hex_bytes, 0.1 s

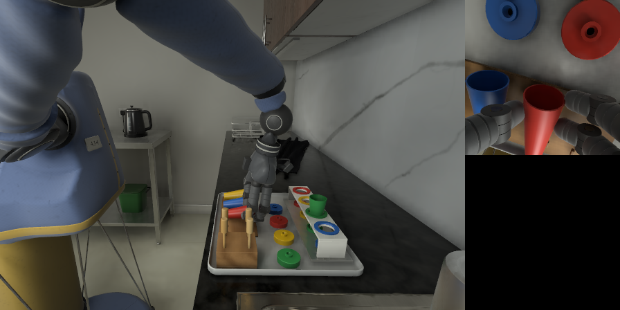R 49 318 612, -21 96 17, 14 20 -97, 32, tips 0 -28 176, 15 30 178, -15 23 178. Base. Camera 1219, 0 26 97, 100 -1 0

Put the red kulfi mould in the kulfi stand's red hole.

8048017FC800800800E3D800800800800800800800800800800800800
